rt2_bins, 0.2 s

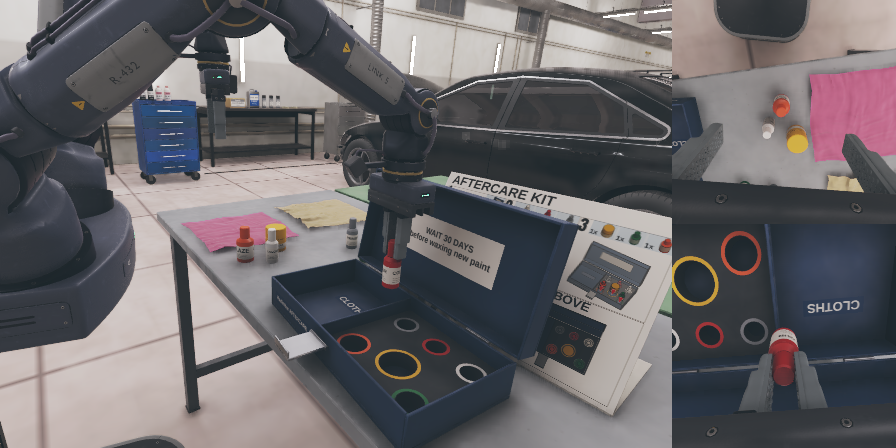R 590 -241 154, 0 0 -100, -15 99 0, 18. L 356 136 311, 0 0 -100, 0 100 0, 110. Base. Camera 247 -770 403, 38 87 -32, 92 -39 4

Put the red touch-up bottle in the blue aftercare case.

0 134 92 127 128 128 128 255 128 128 128 128 128 128 0 128 128 128
